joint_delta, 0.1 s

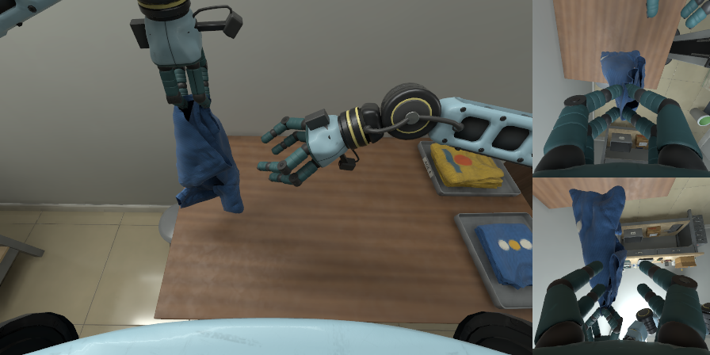R joints 84 61 -89 128 -68 37 59, 390 -11 443, 6 83 -55, -100 9 3, 47, tips 19 -32 131, 19 31 131, -19 31 131, -19 -31 131. L joints 104 35 -81 97 -76 105 -109, 455 121 522, 0 0 -100, -99 -11 0, 0, tips 19 10 128, 19 -5 126, -19 -8 128, -19 8 128. Torso joints 927. Base. Head 0 57. Camera 124 -1 793, 54 0 -84, 0 -100 0

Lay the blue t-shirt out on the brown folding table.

R534421465497398469639491t500503500i500497500m500497500r500503500 L500500500499500500499500t500480490i500527482m500532478r500470479 B500500500 E500500
